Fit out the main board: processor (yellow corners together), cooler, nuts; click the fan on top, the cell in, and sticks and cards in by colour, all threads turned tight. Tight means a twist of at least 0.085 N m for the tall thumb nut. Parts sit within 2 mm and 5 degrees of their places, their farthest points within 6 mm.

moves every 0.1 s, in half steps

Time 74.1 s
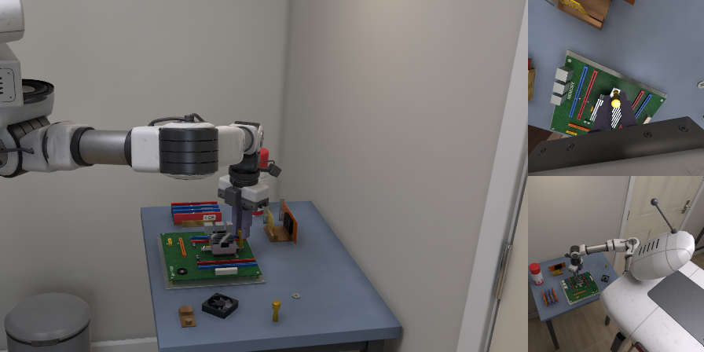C521 R495661583499600501570502429015e475582497

R500500500500616500500
R500500500500616500500e498492499
R500500500500614500500
R500500500500614500500
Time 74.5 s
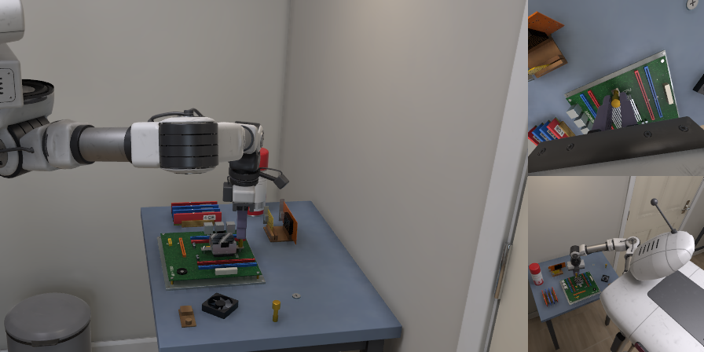C521 R495662583499600502504502400015e474580497

R500498500500616500500
R500498500500616500500
R500498500500616500500
R500498500500616500500
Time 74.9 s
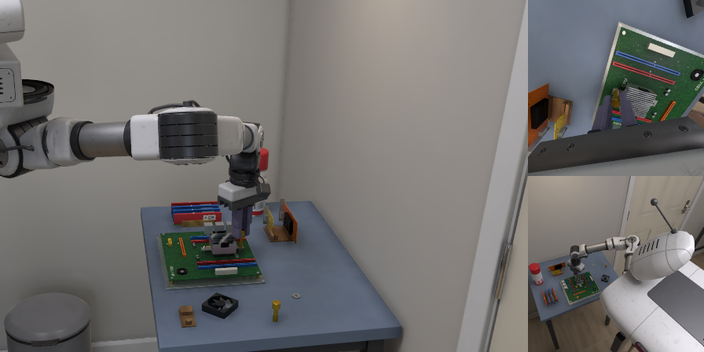C521 R495662583499600502428500431015e474577498

R500498500500612500500e499490502
R500498500500592500500
R500498500500566500500
R500498500500536500500
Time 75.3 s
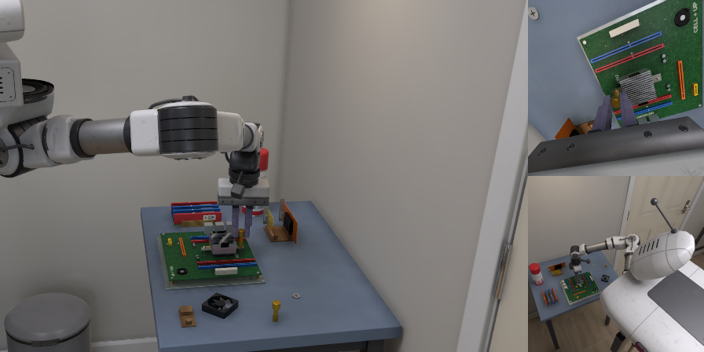C521 R495662583499600502400499490015e474575499

R500498500500514500510
R500498500500502500506
hold
hold
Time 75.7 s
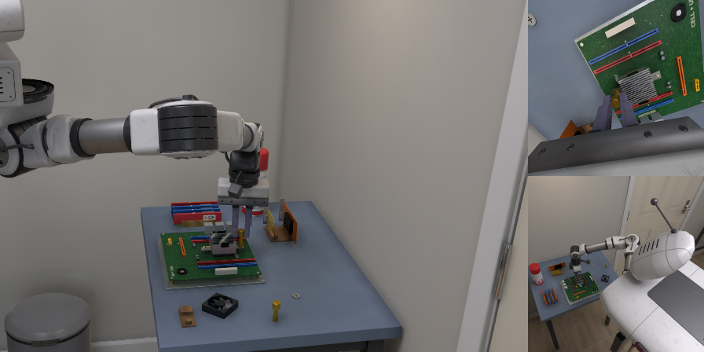C521 R495662583499600502400499496020e474575499

hold
hold
hold
hold
R500500500500478500500
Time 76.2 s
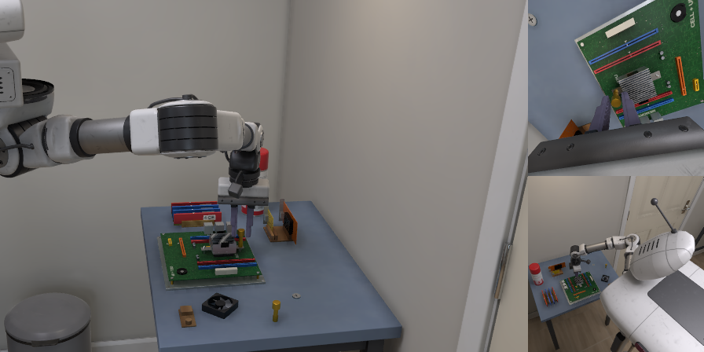C521 R495661583499600502400499495021e474574499

R500500500500450500500
R500500500500420500500
R500500500500398500500
R500500500500386500500
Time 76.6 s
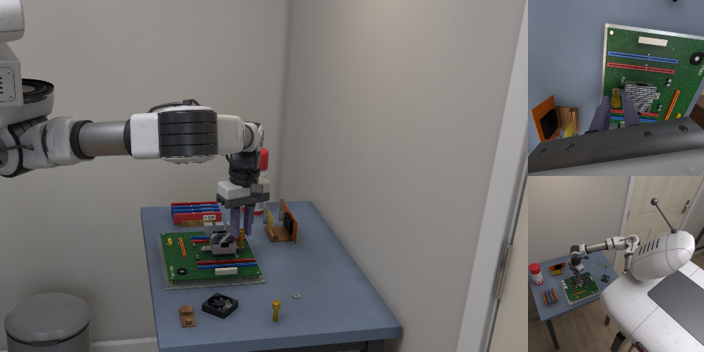C521 R495661583499600502416500446021e474576498

R500500500500384500500
R500500500501384498500
R500502500501384498500
R500502500500384500500e502520497
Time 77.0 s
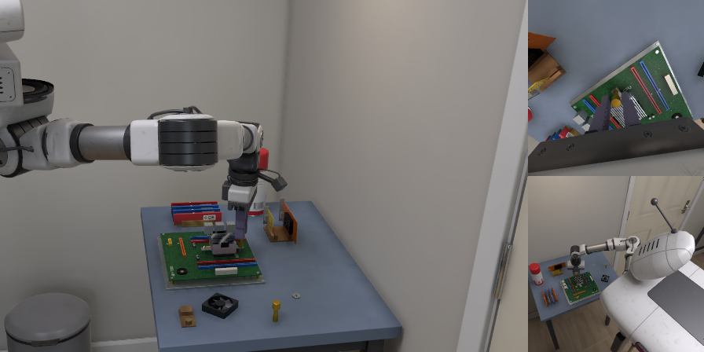C521 R495661583499600502495502400021e474579497

R500500500500384500500
R500500500500384500500
R498500499500384500500
R500500500500384500500
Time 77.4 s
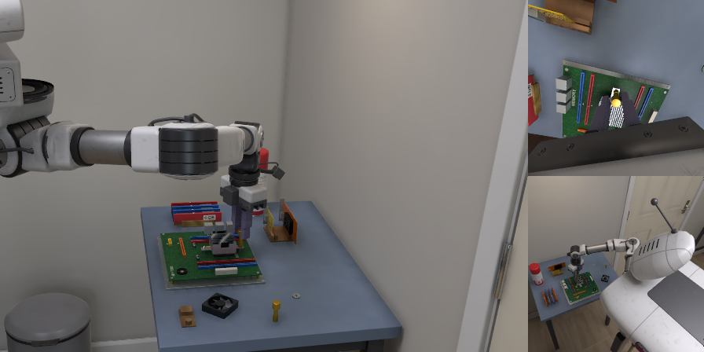C521 R495661583499600502572502430021e474582497

R500500500500386500500
R500500500500386500500
R500500500500384500500
R500500500501384498500
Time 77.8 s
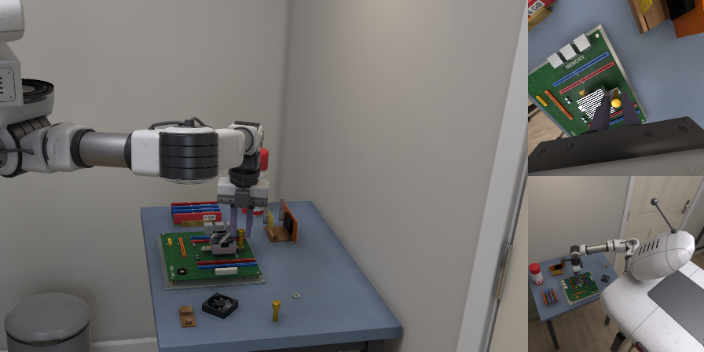C521 R495661583499600502600501507021e475584496

R500500500501384498500
R500500500500384500500e501516498
R500500500500384500500
R500502500500384500500
